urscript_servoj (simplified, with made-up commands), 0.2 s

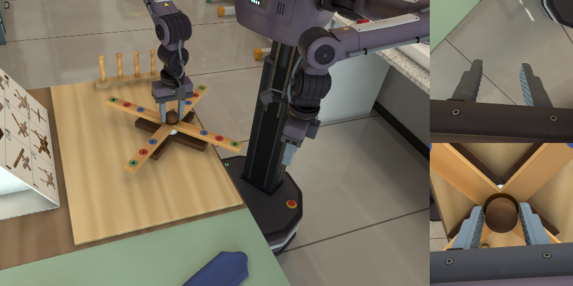R joints 95 26 -113 102 -69 0 103, 442 -90 909, 0 0 -100, 88 -48 0, 43. L joints 120 60 -125 111 -77 11 61, 443 303 1009, 0 -1 -100, -97 -24 0, 44. Torso joints 780. Base. Camera 1166 566 1674, -62 -42 -66, -62 78 9
right: servoj([1.6611, 0.4577, -1.9752, 1.7765, -1.1992, 0.0028, 1.8009])
right: rq_move(156)
left: servoj([2.1013, 1.0496, -2.1893, 1.9394, -1.3355, 0.1849, 1.0706])
left: rq_move(153)
set_torso([0.780])
set_base([0.000, 0.000, 0.0000])

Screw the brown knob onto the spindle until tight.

right: servoj([1.7174, 0.4333, -2.0480, 1.7853, -1.1404, 0.0397, 1.3122])
left: servoj([2.1000, 1.0493, -2.1898, 1.9388, -1.3340, 0.1842, 1.0705])
set_base([0.000, 0.000, -0.0001])
